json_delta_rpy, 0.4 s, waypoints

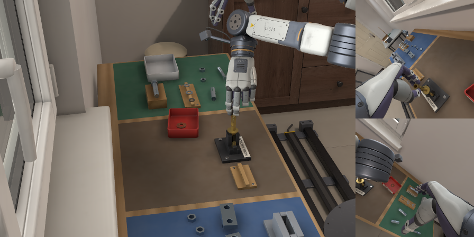R 560 -132 292, 0 0 -100, 100 0 0, 96, tips 15 -12 123, 21 106 124, 4 106 125, -13 107 122, -28 104 102. L 615 103 138, 0 0 -100, -30 -96 -1, 11, tips 15 -32 124, 24 -56 126, 6 -59 125, -10 -41 66, -21 -40 59. Camera 910 1275 867, -10 -84 -53, -99 14 -3

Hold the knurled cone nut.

{"right": {"position": {"x": -0.3, "y": 0.0, "z": 0.3}}, "left": {"position": {"x": -0.5, "y": 0.2, "z": -0.3}, "rotation": {"roll": 0.0, "pitch": 0.4, "yaw": -48.0}, "grip": 0.00, "thumb": {"thumb_x": 0.5, "thumb_y": -12.3, "thumb_z": -3.3}, "index": {"index_x": -1.4, "index_y": 3.1, "index_z": -1.8}, "middle": {"middle_x": 0.0, "middle_y": 5.0, "middle_z": -2.0}, "ring": {"ring_x": 0.0, "ring_y": 0.0, "ring_z": -3.0}, "little": {"little_x": 1.0, "little_y": 0.0, "little_z": -3.4}}}
